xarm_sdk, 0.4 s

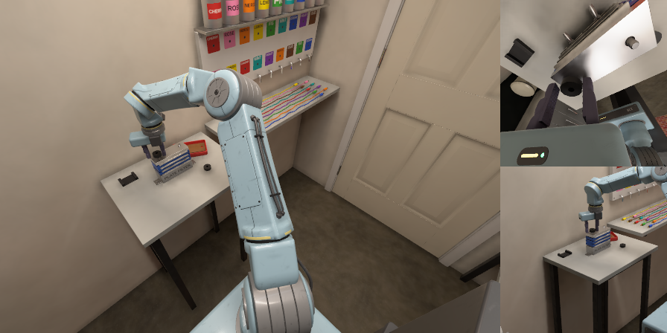R 644 -72 123, 0 0 -100, -45 -89 0, 39. Base. Camera -1 127 635, 52 -50 -69, -70 -72 0
arm.set_servo_cartesian([644.4, -72.2, 122.9, -179.8, 0.0, -26.8])
arm.set_gripper_position(457)
base.move(0.0, 0.0, 0.0)

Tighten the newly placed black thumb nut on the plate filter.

arm.set_servo_cartesian([649.6, -70.8, 122.9, -179.9, -0.1, -12.4])
base.move(0.1, 0.0, 0.0)
